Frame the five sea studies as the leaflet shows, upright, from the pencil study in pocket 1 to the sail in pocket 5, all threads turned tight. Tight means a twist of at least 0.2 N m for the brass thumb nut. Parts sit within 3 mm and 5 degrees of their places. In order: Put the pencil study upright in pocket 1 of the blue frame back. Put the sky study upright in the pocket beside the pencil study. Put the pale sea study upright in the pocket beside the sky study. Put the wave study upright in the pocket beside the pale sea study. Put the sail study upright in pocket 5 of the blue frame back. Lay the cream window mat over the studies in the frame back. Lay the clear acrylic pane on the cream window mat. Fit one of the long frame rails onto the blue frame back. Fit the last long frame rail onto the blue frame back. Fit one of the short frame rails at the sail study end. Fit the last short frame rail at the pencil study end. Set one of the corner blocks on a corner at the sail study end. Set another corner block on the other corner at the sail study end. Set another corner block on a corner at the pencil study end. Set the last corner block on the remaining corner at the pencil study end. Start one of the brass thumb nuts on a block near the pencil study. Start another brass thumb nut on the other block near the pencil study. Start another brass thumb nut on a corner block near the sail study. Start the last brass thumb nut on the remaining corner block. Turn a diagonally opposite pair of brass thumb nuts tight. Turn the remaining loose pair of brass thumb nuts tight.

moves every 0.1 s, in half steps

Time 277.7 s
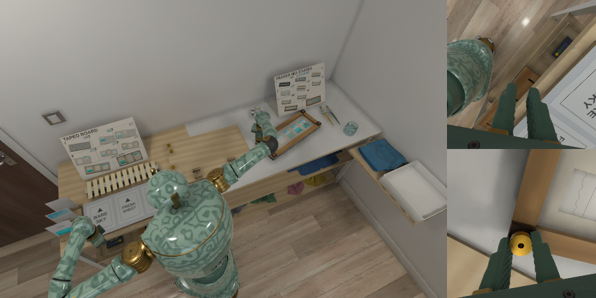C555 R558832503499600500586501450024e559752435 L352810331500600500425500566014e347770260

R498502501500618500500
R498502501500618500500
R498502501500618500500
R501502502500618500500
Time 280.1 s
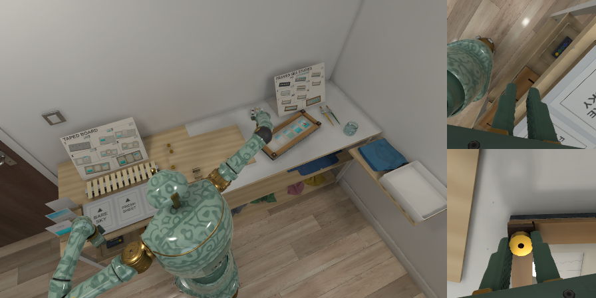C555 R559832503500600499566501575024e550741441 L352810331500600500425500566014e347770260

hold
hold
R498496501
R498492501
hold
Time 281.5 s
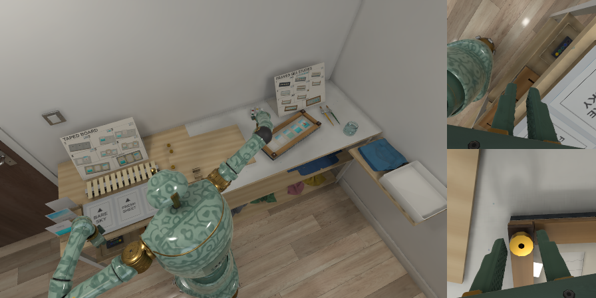C555 R559832503499600500567501574037e550741441 L352810331500600500425500566014e347770260

R482460496500476500500
R446466491499452498500
R408486486499430498500e502486489
R382498484500428500500
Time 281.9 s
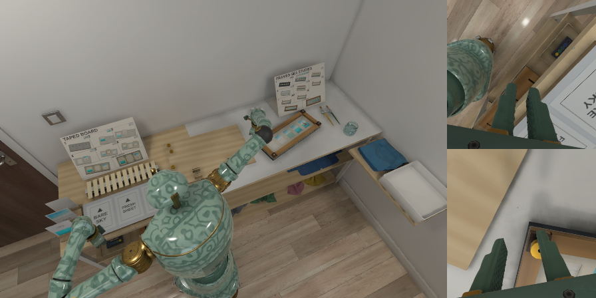C555 R551826502500600499547501588037e550736438 L352810331500600500425500566014e347770260

R375500483501438502500
R373502481500448500500
R371502482500454500500
R368502481498458501500
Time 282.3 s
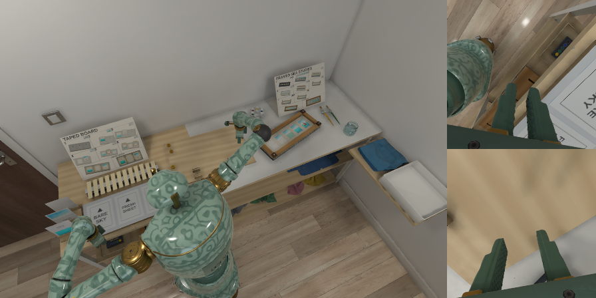C555 R521826498501600500501500600037e548736440 L352810331500600500425500566014e347770260

R370502480499462503500e484530533
R371502482499466503500
R375502483501468502500
R390502484500472500500
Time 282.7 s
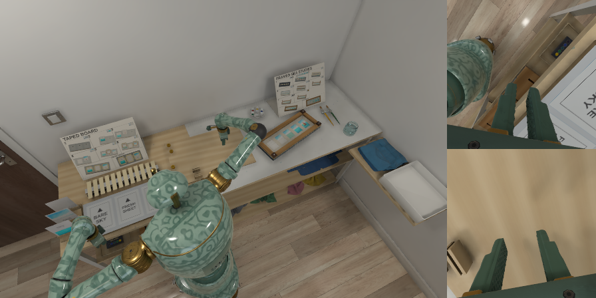C555 R495827494500600500475500597037e543743449 L352810331500600500425500566014e347770260

R404500485500476500500
R411498489501480502500e458526538
R402498488501480502500e427472539
R387500485501476502500e397442539
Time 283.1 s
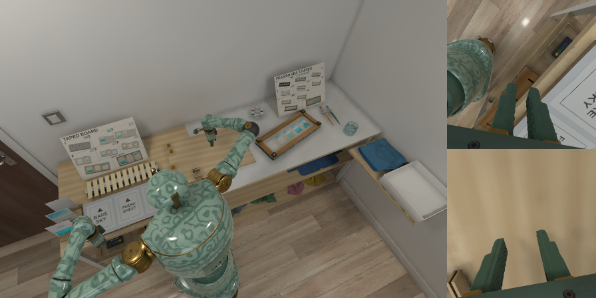C555 R475827492501600500460501592037e533747457 L352810331500600500425500566014e347770260

R373502481499474503500e384452537
R370500480499474504500
R368500481499474504500
R368500481501474504500e381492517
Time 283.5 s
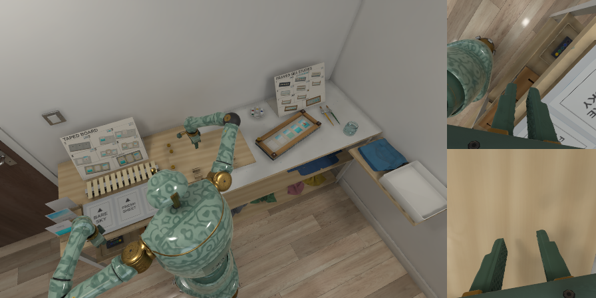C555 R449827488501600500444501583037e508739464 L352810331500600500425500566014e347770260

R366500482501476502500e385506511
R366498482501476502500e384510503
R371498482499476504500e392514496
R376498480499478504500e398528494
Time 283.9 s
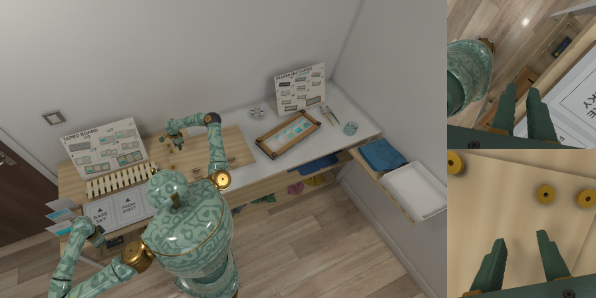C555 R425827485502600500432501573037e483741465 L352810331500600500425500566014e347770260

R402506486501484502500e424538495 Le500506500
R431512490501488502500e454548501
R465508497e484534503
hold
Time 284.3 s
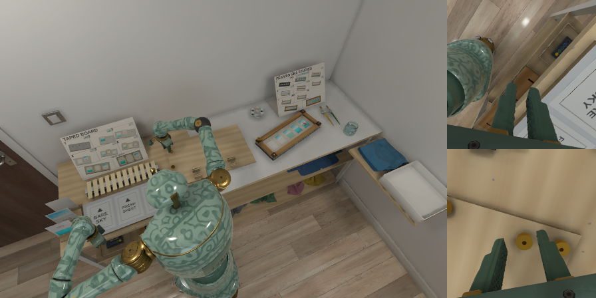C555 R407830482501600499424501565037e472750465 L352810331500600500424500566014e347770260

R496498501
hold
hold
R508510506
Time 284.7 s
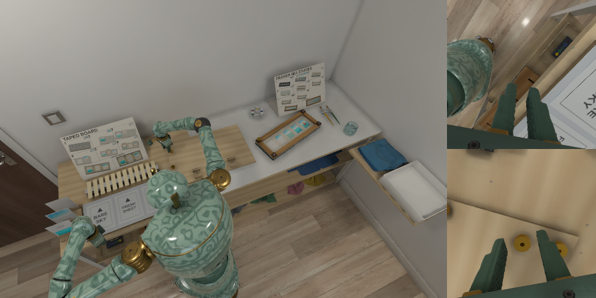C555 R406829482500600500424501565037e472750465 L352810331500600500425500566014e347770260

R518526515
R522538520
R521538518
R515534512
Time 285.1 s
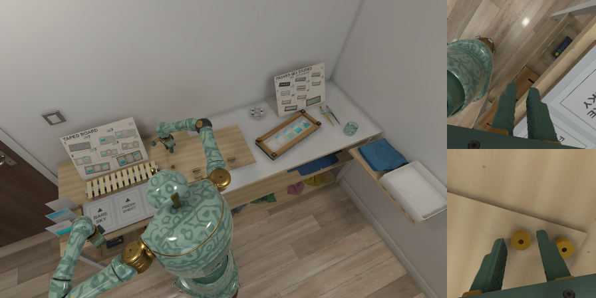C555 R410835485500600499424501565037e474753466 L352810331500600500425500566014e347770260

R508528504
R502522499
R500516500
hold
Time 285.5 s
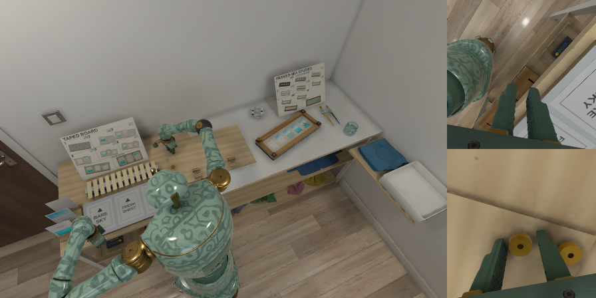C555 R411841486500600500424500565036e473756466 L352810331500600500425500566014e347770260

R502504499
hold
R502504499500500500464
hold
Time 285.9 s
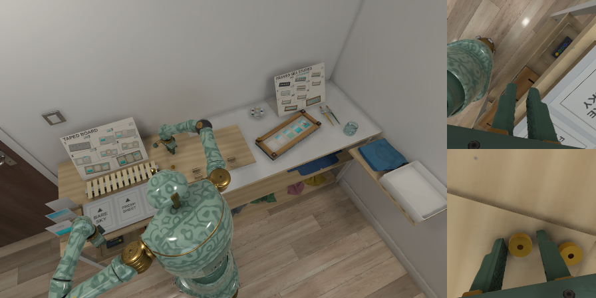C555 R411841486500600500424500565037e473756466 L352810331500600501425500566014e347770260

hold
R498500501500500500503
hold
R500500500
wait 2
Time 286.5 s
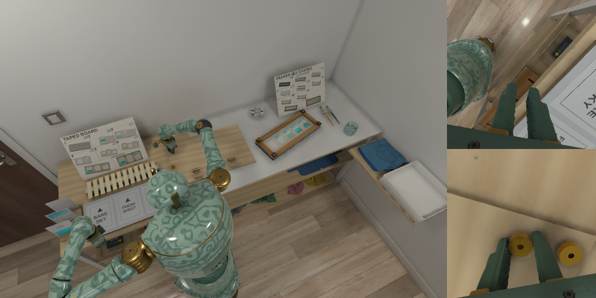C555 R411841486500600500424500565027e473756466 L352810331500600501425500566014e347770260

R500500500500500500473
hold
hold
hold
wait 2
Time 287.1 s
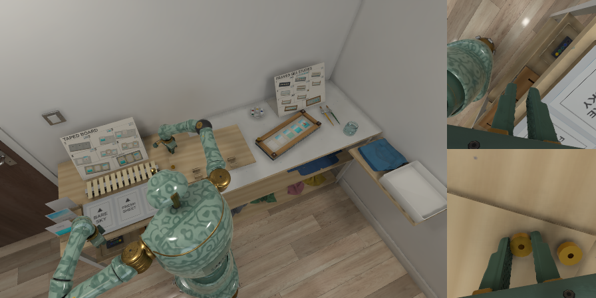C555 R411841486500600500424500565024e473756466 L352810331500600501425500566014e347770260

R506474498500496500500
R520450497500486500500
R559448494500460500500
R600466490500434500500
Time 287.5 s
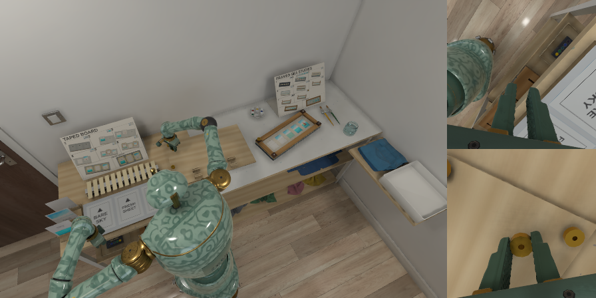C555 R416834486500600500416500554024e481751467 L352810331501600501425500566014e347770260

R628480489500422500500
R635488486499418498500
R633492485499418496500
R634494484499416496500
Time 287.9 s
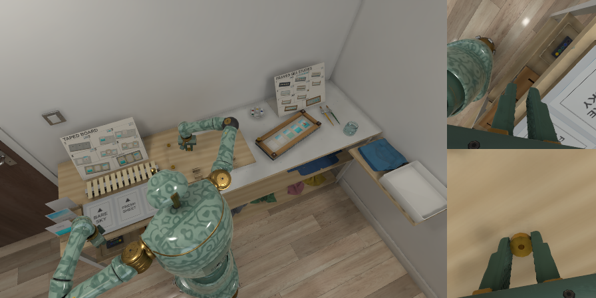C555 R446831482499600501400499492024e510752467 L352810331501600501425500566014e347770260

R635494486499418498500
R635494486499418498500
R637494486499416496500
R635492486499416496500
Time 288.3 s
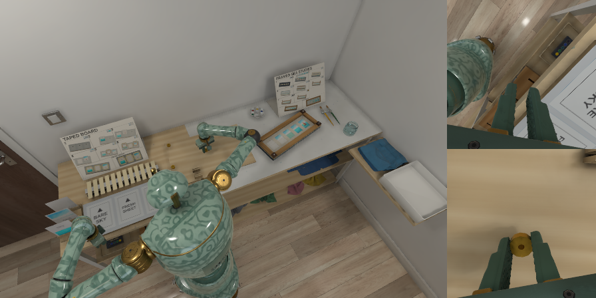C555 R474830479499600501423499437024e539765456 L352810331501600501425500566014e347770260

R633494487499418496500e598600410
R633494487501418496500e582592401
R637494486501418496500e567582396
R635494486499418496500e553564398
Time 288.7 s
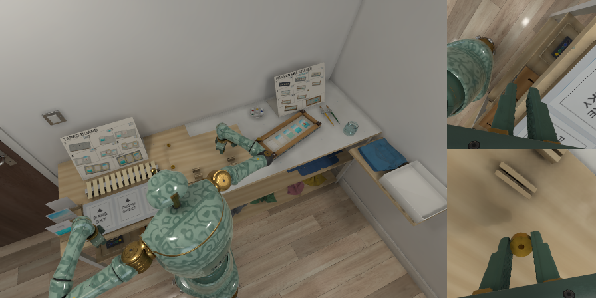C555 R501828476498600501471500404024e557785436 L352810331500600501424500566014e347770260

R637494486499418496500
R637494486501418496500
R635494486501418497500e522528418
R635494486499418498500e522510424
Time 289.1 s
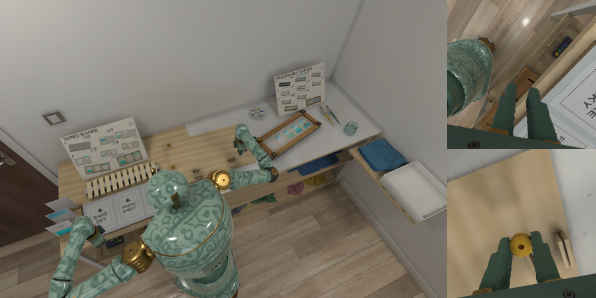C555 R529827473498600501530501405024e564796416 L352810331500600501425500566014e347770260

R637492486499418496500e520496436
R637492486499416496500e515498442
R637492486501416497500e510496456
R634494484501418497500e508494463
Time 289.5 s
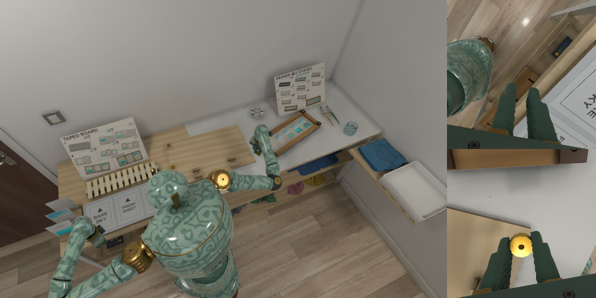C555 R553826470499600500574501433024e567796404 L352810331500600501425500566014e347770260

R633494485501420497500e507492476
R626496485499424498500e502498489
R598506489499440498500e497508499
R566514494501460497500e496510501
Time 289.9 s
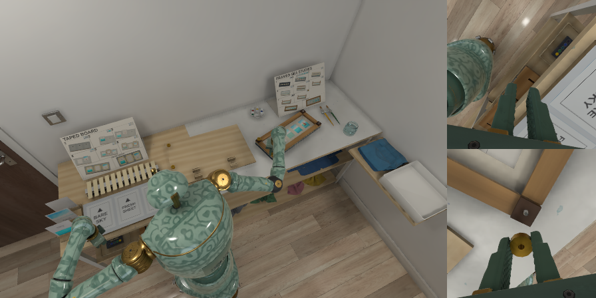C555 R579827467499600500598501482024e567795401 L352810331500600501425500566014e347770260

R531510498501480497500
R512502498
hold
hold
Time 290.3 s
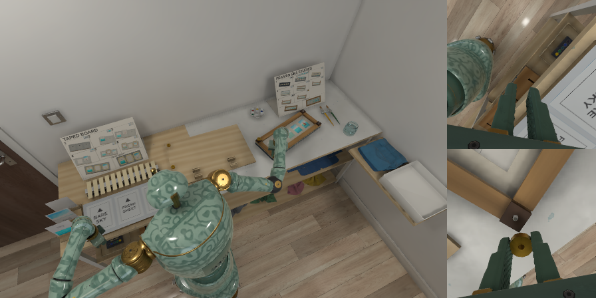C555 R582827467500600500599500487024e567796401 L352810331500600500425500566014e347770260

R502502516e500494513
R502506531e500490523
R501510532
R500510523
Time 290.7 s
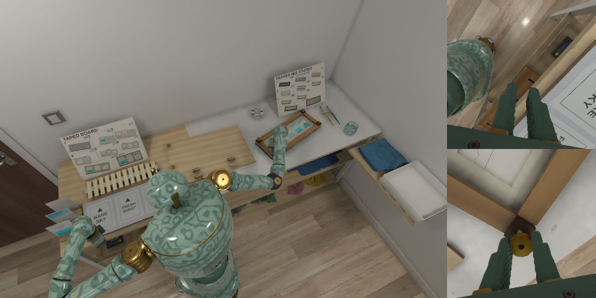C555 R582829472500600500599500487024e567795405 L352810331500600500425500566014e347770260

hold
hold
hold
R502504499
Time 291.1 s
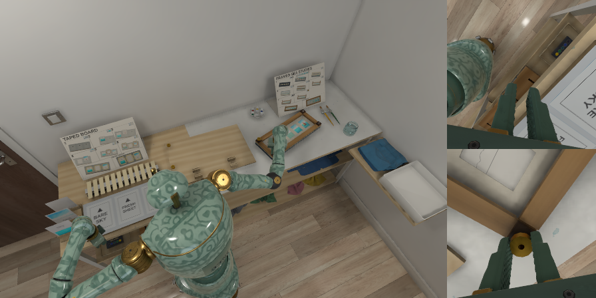C555 R582830473500600500599500487024e566796406 L352810331500600501425500566014e347770260

R503508501
R502510499
R500508500
hold
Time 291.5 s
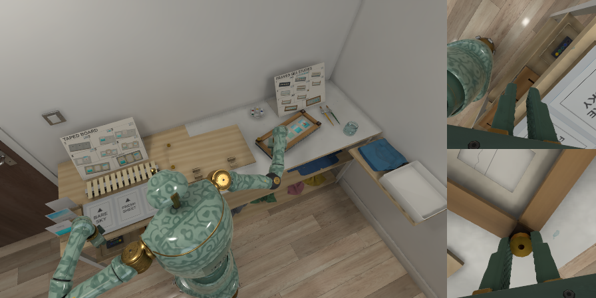C555 R582831473500600501599500487024e566797406 L352810331500600501425500566014e347770260

hold
hold
R500506500500548500500
R500506500500594500500
R500506500501614502500
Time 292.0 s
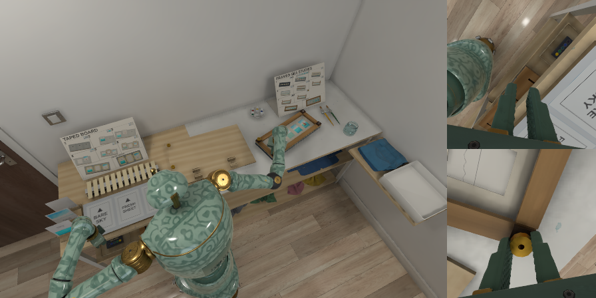C555 R582831473500600500590500456024e567794405 L352810331500600501425500566014e347770260

R500506500501616502500e512472492
R500506500501618502500e504490494
R500506500500618500500e498506501
R500506500500618500500e499504503
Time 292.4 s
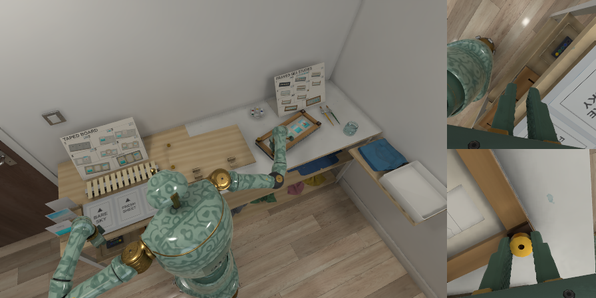C555 R582831473500600501538501407024e569791404 L352810331500600501425500566014e347770260

R500506500501616502500e499504503
R500506500501616502500e501500502
R501504502501618502500e500500500
R501500502500616500500e498504501
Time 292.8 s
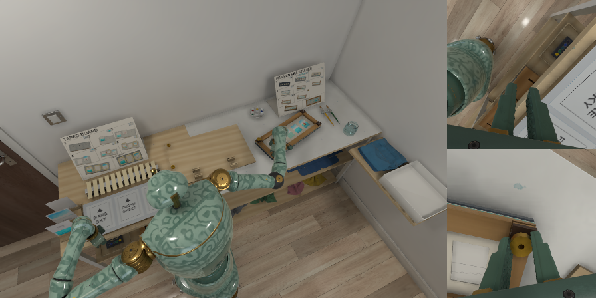C555 R582832473500600500447500415024e569790404 L352810331501600500425500566014e347770260

R501498502502616499500e499504503
R501498502502616499500e501498502
R501498502500616500500e500498500
R501498502502616499500e500500500
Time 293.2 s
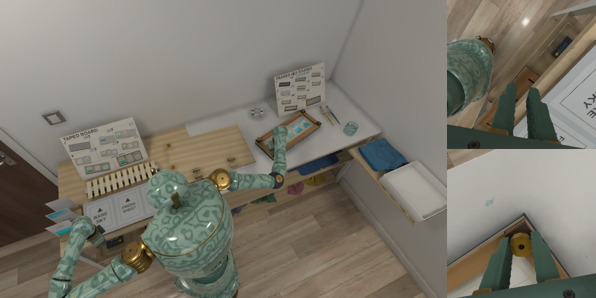C555 R582832473500600500401500484024e569790404 L352810331500600501425500566014e347770260

R501498502502614499500e501500502
R501498502500616500500e499502503
R501498502500616500500e499500498
R499498503502616499500e500500500
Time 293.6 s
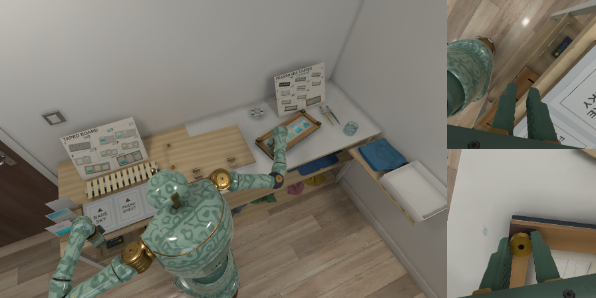C555 R582832473500600500422500562024e569791404 L352810331500600501425500566014e347770260

R499498503502616499500e499502498
R499498503502616499500e500500500
R499498503502614499500e500500500
R499498503502616499500
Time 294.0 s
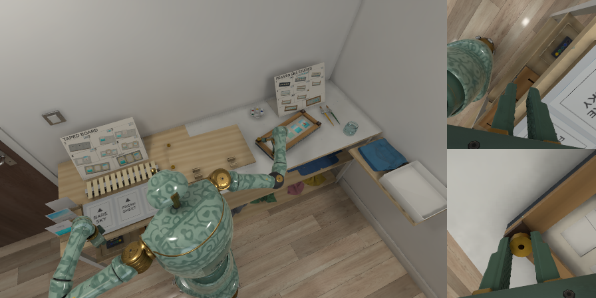C555 R582832473500600500495500600024e569790404 L352810331500600501425500566014e347770260

R499498503502608499500e509474495
R499498503502568499500
hold
hold
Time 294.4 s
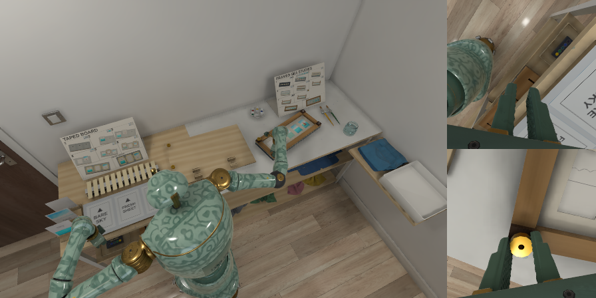C555 R582832473500600500545500589024e570787403 L352810331500600501425500566014e347770260

hold
R499496504
R499494504
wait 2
R499496504502500499513
R499498504
hold
